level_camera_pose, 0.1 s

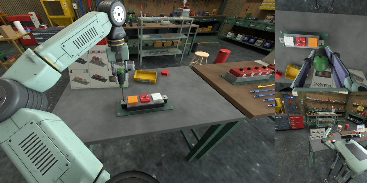R -80 274 431, 1 100 1, -98 2 -22, 31. Base. Head -7 40. Camera 496, 0 64 77, 100 0 0
R480569358501600501402502478031 B500500500 E500500

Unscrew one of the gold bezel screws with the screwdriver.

R480569358501600500400501498027
